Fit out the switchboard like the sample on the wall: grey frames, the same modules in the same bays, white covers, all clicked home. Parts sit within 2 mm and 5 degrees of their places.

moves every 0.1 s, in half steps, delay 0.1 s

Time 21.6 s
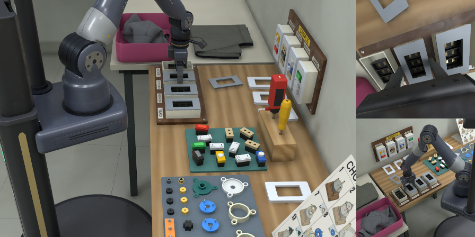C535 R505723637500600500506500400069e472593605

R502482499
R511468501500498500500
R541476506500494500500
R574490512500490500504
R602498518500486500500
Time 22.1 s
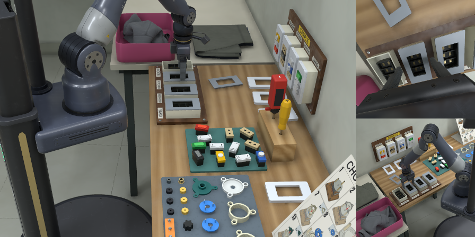C535 R509718637500600500508500400077e472592603

R623500522500482500500
R628500522500482500500
R623504522502484499500
R596520518502486499500
R567538510502490499500
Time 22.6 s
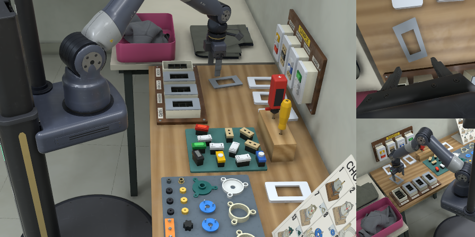C535 R541718643500600500523500403081e488606605

R535540505
R510530502
R500518500
R499508498
hold
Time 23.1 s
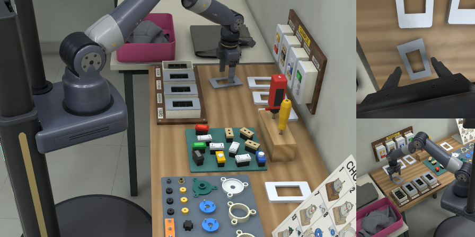C535 R551727645500600501527501404081e495617608

hold
R497516497
R497530497
R499526496
R500512497500498500478
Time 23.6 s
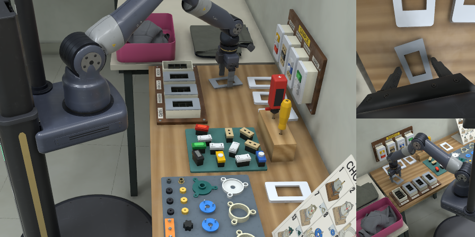C535 R550732645500600500527500404081e496619608

R499504498
hold
hold
hold
hold
R496494498499502498500
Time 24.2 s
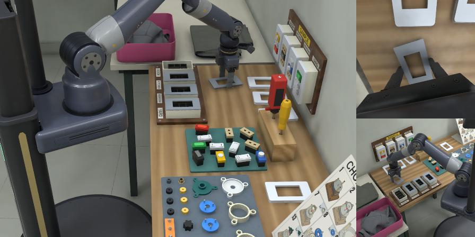C535 R551733645500600500528500404069e497620609

R483476504
R462452513500504500500
R428428522500510500500
R401414531500514500500
R387428535500514500500
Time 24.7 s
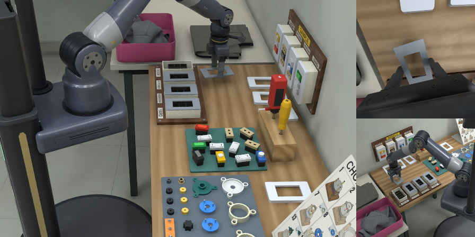C535 R539721649501600500522500403069e489610609

R385454536500516503500
R384476537500516503500
R390494535498514501500
R413510526500512500500
R440520518501508502500
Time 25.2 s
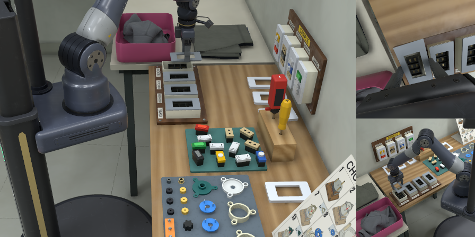C535 R509713659501600499509499400069e470596611

R471526505501504502500
R492526499
R499516498
R500506497
hold
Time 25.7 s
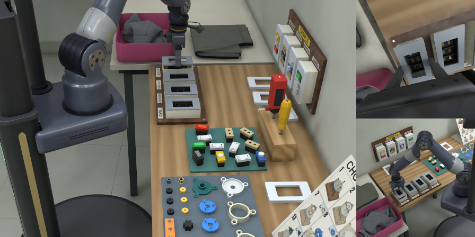C535 R503719661500600500506500400069e468598615

R500500497
hold
hold
hold
hold
hold
R500498497
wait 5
R500504497
R500510497
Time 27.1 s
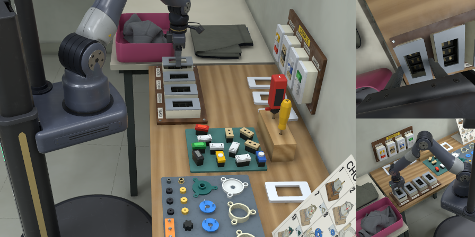C535 R503719661500600500506500400069e468598615

R500512497
R502510499
R500510497
R499508498
R499506498
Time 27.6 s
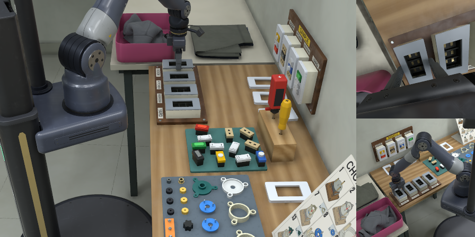C535 R503722661500600500506500400069e470600616

hold
hold
R500500497500498500510
R500496497500498500508
R499480496
R499466493
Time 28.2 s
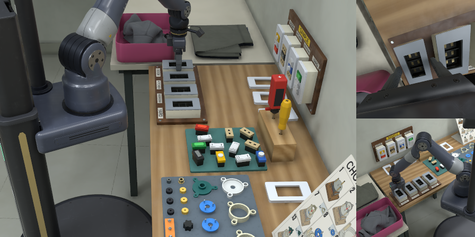C535 R503722661500600501507501400077e470600616

R506472472
R513488446500500500474
R519496412
R525498385
R529498374500498500500
